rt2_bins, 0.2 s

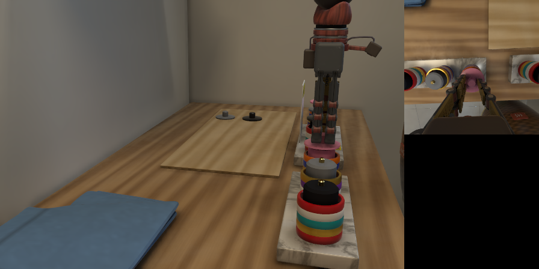R 411 177 144, 0 0 -100, -9 -100 0, 31. Base. Camera 506 1030 372, 17 -95 -27, -98 -18 -1

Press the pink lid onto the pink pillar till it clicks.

0 128 128 128 128 128 128 178 128 128 128
